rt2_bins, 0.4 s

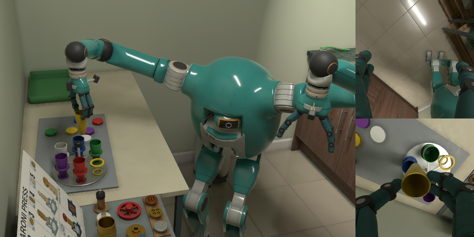R 474 -446 984, -1 0 -100, 34 94 -1, 37, tips 0 -27 145, 12 27 146, -12 28 146. L 446 340 1092, 0 0 -100, 0 -100 0, 126, tips 0 75 145, 12 -74 147, -12 -74 147. Base. Camera 1511 384 1692, -80 -34 -49, -42 91 5

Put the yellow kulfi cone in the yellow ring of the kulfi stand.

0 158 186 120 128 128 128 212 128 133 127 128 124 127 128 124 127 128 128 128 128 128 128 0 128 128 128 128 128 128 128 128 128 128 128 128
